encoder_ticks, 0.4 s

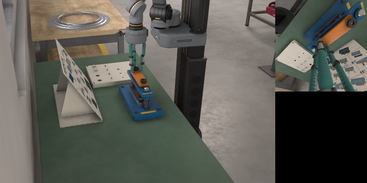R joints -56 0 26 104 -16 59 -146, 345 429 168, 0 0 -100, -11 99 0, 37. Torso joints 784. Base. Camera 643 1928 879, -18 -86 -48, -98 20 1
1406,2050,2339,3232,1872,2718,385,37,784,0,0,2048

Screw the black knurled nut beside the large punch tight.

1406,2050,2339,3232,1871,2718,384,26,784,0,0,2048
